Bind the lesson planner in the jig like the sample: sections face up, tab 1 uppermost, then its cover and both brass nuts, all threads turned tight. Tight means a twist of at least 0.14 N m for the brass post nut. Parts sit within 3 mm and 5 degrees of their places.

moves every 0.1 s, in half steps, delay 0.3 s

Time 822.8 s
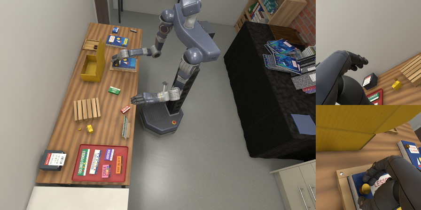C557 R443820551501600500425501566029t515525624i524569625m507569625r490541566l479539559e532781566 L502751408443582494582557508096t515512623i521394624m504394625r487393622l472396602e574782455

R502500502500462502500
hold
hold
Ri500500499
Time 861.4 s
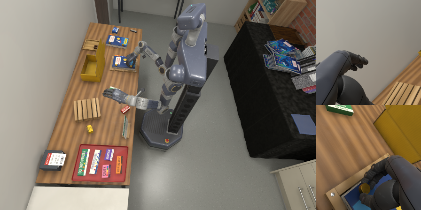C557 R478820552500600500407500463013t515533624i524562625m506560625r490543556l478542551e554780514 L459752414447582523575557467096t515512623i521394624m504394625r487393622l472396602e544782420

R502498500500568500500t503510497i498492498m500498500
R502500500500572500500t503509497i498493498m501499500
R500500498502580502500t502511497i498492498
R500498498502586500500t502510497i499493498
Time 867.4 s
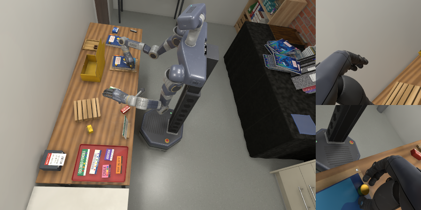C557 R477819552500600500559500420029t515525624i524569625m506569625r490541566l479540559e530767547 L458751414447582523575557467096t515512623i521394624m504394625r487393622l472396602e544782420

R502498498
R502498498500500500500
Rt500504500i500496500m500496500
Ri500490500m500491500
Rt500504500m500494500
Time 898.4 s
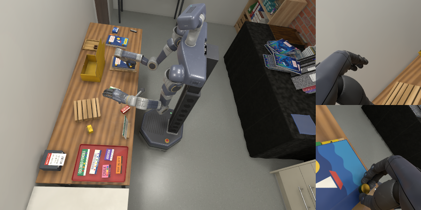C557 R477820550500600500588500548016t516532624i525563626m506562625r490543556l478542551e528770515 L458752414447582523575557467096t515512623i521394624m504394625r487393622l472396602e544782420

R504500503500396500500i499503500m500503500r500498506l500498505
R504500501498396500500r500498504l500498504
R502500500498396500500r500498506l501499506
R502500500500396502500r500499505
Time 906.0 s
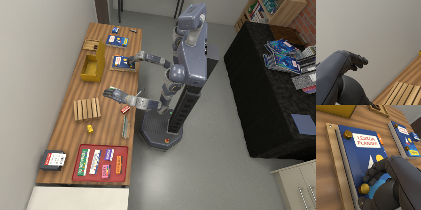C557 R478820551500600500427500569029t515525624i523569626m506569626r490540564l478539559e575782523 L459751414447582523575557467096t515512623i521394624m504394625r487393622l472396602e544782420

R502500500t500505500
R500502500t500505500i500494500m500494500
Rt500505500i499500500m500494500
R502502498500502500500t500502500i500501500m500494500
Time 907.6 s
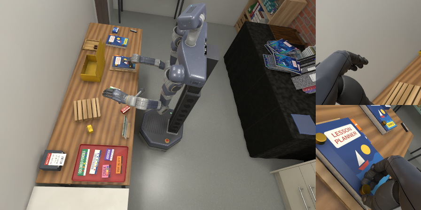C557 R478820551500600500473500596011t510533623i524560624m505559624r490540561l479540555e564782522 L458752414448582523575557467096t515512623i521394624m504394625r487393622l472396602e544782420

R502498500500534500500
R500498500500542500500t510528488i497487495r500501498l500501498
R500498500498544500500
R500498500498544500500
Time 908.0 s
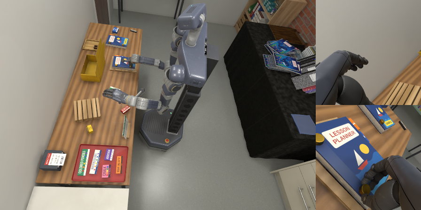C557 R478820551500600500479499598011t511533623i524560625m505559624r490541558l479540553e562782522 L459752414447582523575557467096t515512623i521394624m504394625r487393622l472396602e544782420

R500498500500540500500t511529488r499502499
R502498500500526500500
hold
R500498502
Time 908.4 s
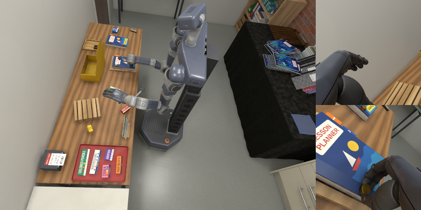C557 R478820551500600500511500599011t511533623i524561625m505559624r490542556l478541551e554781520 L458752414447582523575557467096t515512623i521394624m504394625r487393622l472396602e544782420

Rt513528488i497486495m500488495
R500498502500502500500
R500498502500518500500
R498498502500534500500
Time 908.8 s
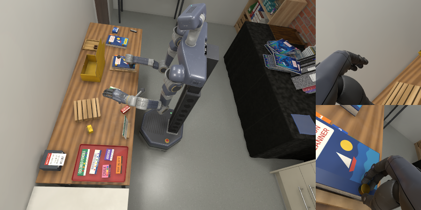C557 R478820551500600500522500598011t511533623i524561625m505558624r490543555l478541551e551780520 L459752414447582523575557467096t515512623i521394624m504394625r487393622l472396602e544782420

R498498502498540500500t512529487i497485494m500492495e456486483
R498498502498542500500
R498498502500542500500
R498498502500540502500
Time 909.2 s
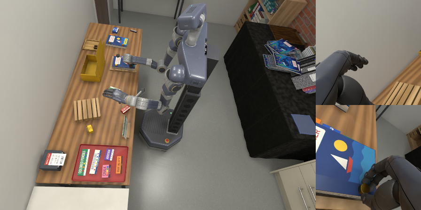C557 R478820551500600501538499593010t512533624i524561625m505556624r490543555l478541551e547779519 L459752414447582523575557467096t515512623i521394624m504394625r487393622l472396602e544782420

R500498502500524502500
hold
R502498502498502500500
hold
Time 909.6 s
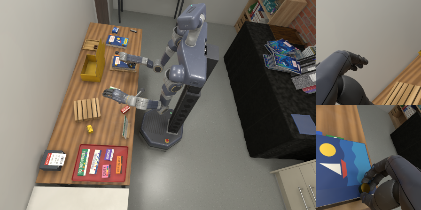C557 R477820551500600500562500578011t514534623i524562625m505557624r490543555l478541551e538776516 L458752414448582523575557467096t515512623i521394624m504394625r487393622l472396602e544782420

R500498502500504500500
R500498502500518500500
R500498502500534502500
R500498502500540502500
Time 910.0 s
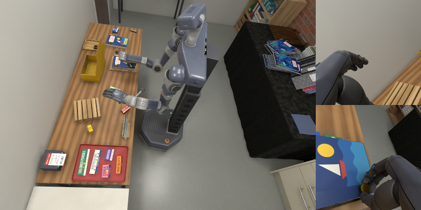C557 R478820551500600500564500577011t514534623i523562625m505557624r490543555l478541551e537775516 L458752414447582523575557467096t515512623i521394624m504394625r487393622l472396602e544782420

R502498502500542500500t510527488m501491496
R502498502498544500500
R501498504498540500500t512527488i497481493m501493497
R501498504500526502500
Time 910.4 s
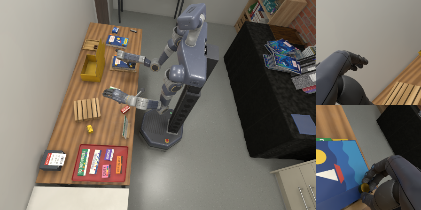C557 R477820551500600500580500560010t513535623i523563625m505556623r490543555l478541551e532773515 L458752414447582523575557467096t515512623i521394624m504394625r487393622l472396602e544782420

R500498502t510525489i497479492m500498500
Ri497481493m500501502
Ri497480492m500501501
Rt508519492i498485495
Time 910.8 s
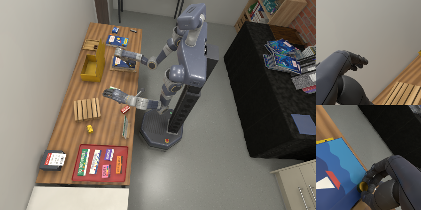C557 R478820551500600500592500540006t514537623i524564626m506551621r490543555l478541551e526769516 L458752414447582523575557467096t515512623i521394624m504394625r487393622l472396602e544782420

Rt503506498i499495498
Rt500499500i500501500
Rt500498500i500502500m500502500
Rt500497500i500502500m500503500
Rt501496500i500503500m500505500
Rt501491501i500506500m500515502r500498504l500499504
Ri500505500m501518503l500499503
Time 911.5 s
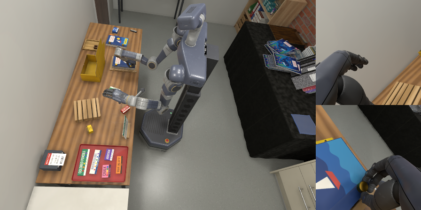C557 R477820551500600500592500539010t514535623i524567626m506552622r490543555l478541551e526769516 L458752414447582523575557467096t515512623i521394624m504394625r487393622l472396602e544782420

Ri500500499m501517503r500498507l501498506
Ri500497499m500505501r500500504l500500503
R502500500500496500500m500499501r500500502l500500503
R502500502500482500500i500498500m500496500r500500502l500500502
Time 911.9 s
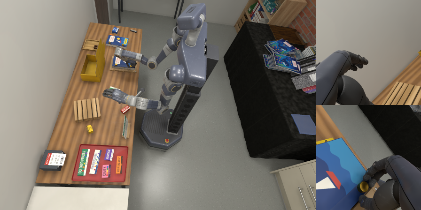C557 R477820551499600500592500539029t514527624i524573626m506568624r490541559l478540554e526769516 L458752414448582523575557467096t515512623i521394624m504394625r487393622l472396602e544782420

R503498505500462500500
R505498507500430500500r500500502
R504500509500400500500r500500502l501500501
R503500505498386500500
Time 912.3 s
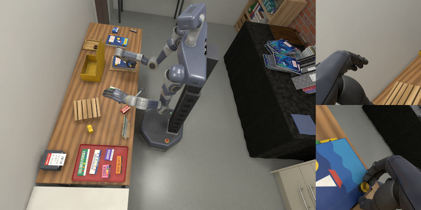C557 R477820552500600500588500548029t514525624i524569625m506569625r490541563l478540558e527770516 L458752414448582523575557467096t515512623i521394624m504394625r487393622l472396602e544782420

R504500501498384500500l501500501
R504500501500386500500r500499501
R502500500500394502500
R502498500500432502500
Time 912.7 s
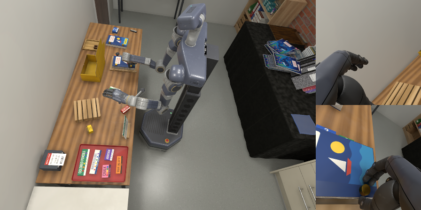C557 R477820553500600499531501595029t514525624i524569625m506569625r490541565l479540559e544778518 L459752414448582523575557467096t515512623i521394624m504394625r487393622l472396602e544782420

R502498500500476500500
R500500500
hold
Rt501503500i500497500m500496500
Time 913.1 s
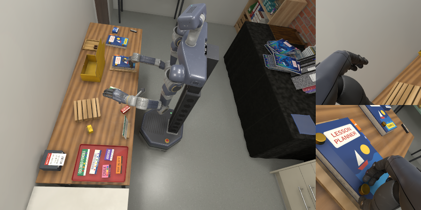C557 R478820553500600500470500595028t514525624i524569625m506569625r490540566l479540559e564782522 L459751414447582523575557467096t515512623i521394624m504394625r487393622l472396602e544782420

R502500500i500496500m500495500
Rt500503500m500495500
R500500500t500503500i500496500m500495500
Ri500496500m500495500
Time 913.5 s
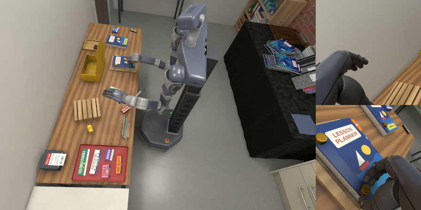C557 R477820553500600500470500595026t515527624i524567625m506567625r490540566l479540559e564782522 L458752414448582523575557467096t515512623i521394624m504394625r487393622l472396602e544782420

Rt500503500i500496500m500495500
Rt500503500i500496500m500500499
R503500496500508500500t500499500i500496500m500501499
R501500494500516500500t500501500i499500500m500498499
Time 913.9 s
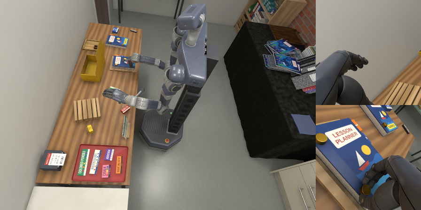C557 R477820553500600500470500596018t515529624i524562625m507562626r490540566l479540559e564782522 L458752414447582523575557467096t515512623i521394624m504394625r487393622l472396602e544782420

R502500492500522500500t501512497i499495498m499492498r500500498l500500499
R502500492500526500500t502523492i498489496m499486495r500500497l500500497
R503500493500528500500t503529487i498485494m499483492
R503500493500526500500t504527488r500500497
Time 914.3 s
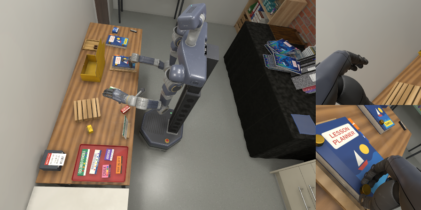C557 R477820552500600500478500598017t515530624i524562626m507563626r490540566l479540559e562782522 L458752414447582523575557467096t515512623i521394624m504394625r487393622l472396602e544782420

R503500494500516500500m499481492r500500497l501501498
Rt503525490m499482492l501501498
Rr500500497l501501498
Rl500500498
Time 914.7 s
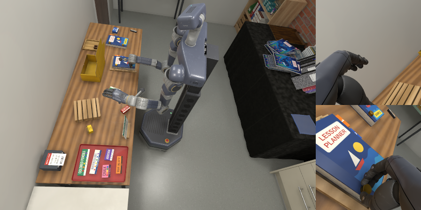C557 R477820551500600500497500600012t515534623i524559625m506563626r490540562l478540556e557782521 L458752414448582523575557467096t515512623i521394624m504394625r487393622l472396602e544782420

R505500497498502500500t503525489r500501497l500500498
R505500497498514500500
R505500497500528500500r500501498l500501498
R505500497500534500500
R507500497500536500500
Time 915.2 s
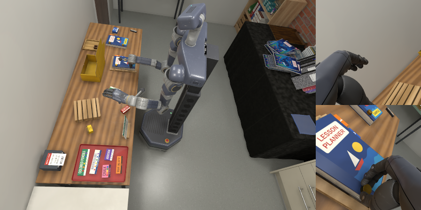C557 R477820551500600500498500600011t516534623i524559625m507563626r490540559l479541553e556781521 L458752414447582523575557467096t515512623i521394624m504394625r487393622l472396602e544782420

R507500495500536500500i497489496r500501499
R507500495498532500500
R509500498498520500500
Rt503524490i497489496m498476489r499501499
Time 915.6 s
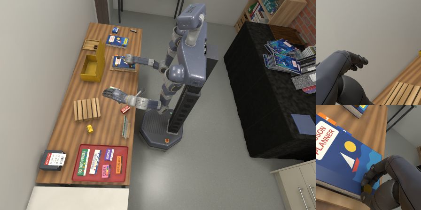C557 R477820551500600501520499598011t513535623i524558624m507564626r490541557l478541552e550780519 L458752414448582523575557467096t515512623i521394624m504394625r487393622l472396602e544782420

R511500496
hold
R511500496498506498500
R511500496498524498500t496522490r500501500
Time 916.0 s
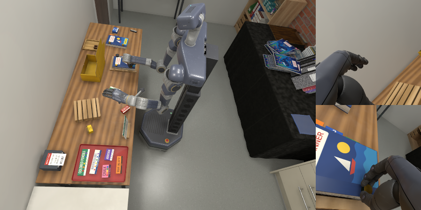C557 R476820551499600501534500594010t516535623i524557624m507564626r490542556l478541551e546779518 L458752414448582523575557467096t515512623i521394624m504394625r487393622l472396602e544782420

R509498494498542500500t495517492i499490496m499483492
R508498491500550500500
R506498489500548498500i499490496
R504498489498530498500i498488495m496483492
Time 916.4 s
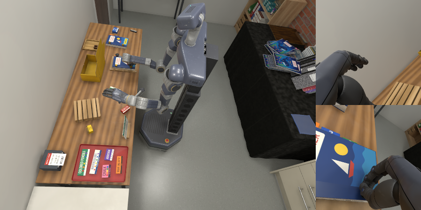C557 R477820552500600500541500591000t525549618i522554624m507558625r489542556l478542551e544778518 L458751414448582523575557467096t515512623i521394624m504394625r487393622l472396602e544782420

R502498488498510500500t494512494m495483492
hold
Ri497486494
R502498492t496511495i497486494m501484492
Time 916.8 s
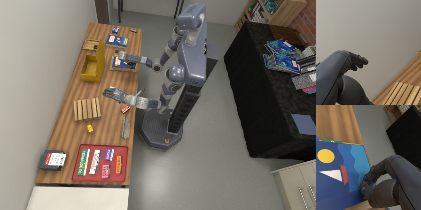C557 R477820552500600501567500574000t525550618i523555624m510558625r490543556l478542551e536775517 L458751414448582523575557467096t515512623i521394624m504394625r487393622l472396602e544782420

R502492498t494502500i498492497m502491495r500499502l501499501
R503482505t491485505i500505500m503505499r501496504l501498503
R503460505500498500500t489474506i501514500m502514500r500498508l501498505
R502444500502494500500t490474505i501514500m501518501r500499507
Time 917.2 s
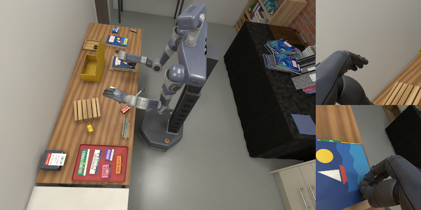C557 R478820552500600500568500574000t527551618i523556625m503556625r490543556l478542551e536775517 L459751414447582523575557467096t515512623i521394624m504394625r487393622l472396602e544782420

R509450498506482501500m501512501l500499503
R515464495510468502500r500500502
R522466492514458501500r500500502l500500502
R525462488518450501500
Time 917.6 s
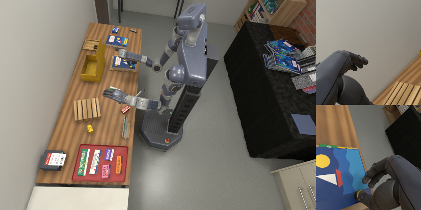C557 R478813552500600501566499575023t517529624i524567625m505567625r490540563l479539556e536775517 L459752413447582523575557467096t515512623i521394624m504394625r487393622l472396602e544782420

R529458487522440502500
R533454486524432501500l500500501
R536450485526426501500
R538448485526424501500
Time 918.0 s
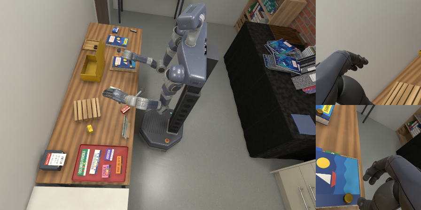C557 R482804551497599511541491591034t515523624i524571625m506572625r490540566l478539558e548779518 L458752414448582523575557467096t515512623i521394624m504394625r487393622l472396602e544782420

R537448487526426501500
R533452488524432501500
R529460489520440502500
R526466493518450501500e589470544
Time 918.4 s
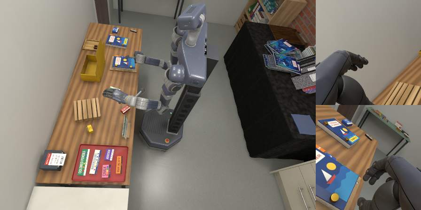C557 R489794548486596526488473596034t515523624i524571625m506572625r490540566l478539559e571782524 L458752414448582523575557467096t515512623i521394624m504394625r487393622l472396602e544782420

R522472494514460501500e572470540
R515476495512468502500e557472531
R511484498508476502500
R509490498504484501500
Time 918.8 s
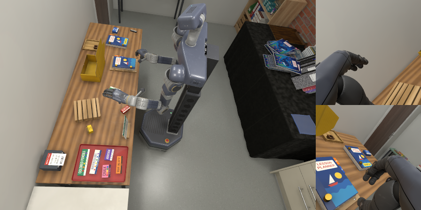C557 R495784546473591532448458575034t515523624i524571625m506572625r490540566l478539559e593778533 L458751414447582523575557467096t515512623i521394624m504394625r487393622l472396602e544782420

R506494499502492500500
hold
hold
hold
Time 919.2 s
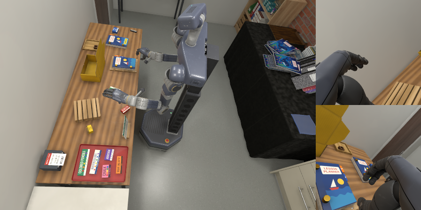C557 R497780545466588532435453561034t515523624i524571625m506572625r490540566l478539559e603773538 L458752414448582523575557467096t515512623i521394624m504394625r487393622l472396602e544782420

hold
hold
hold
hold
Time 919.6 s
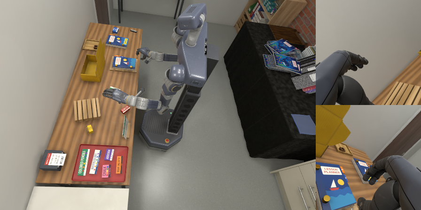C557 R497780545465588532435453559034t515523624i524571625m506572625r490540566l478539559e603772539 L458752414448582523575557467096t515512623i521394624m504394625r487393622l472396602e544782420

hold
hold
hold
hold
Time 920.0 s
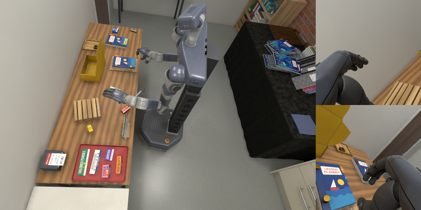C557 R497780545466588532435453560034t515523624i524571625m506572625r490540566l478539559e603772539 L458752414447582523575557467096t515512623i521394624m504394625r487393622l472396602e544782420

done
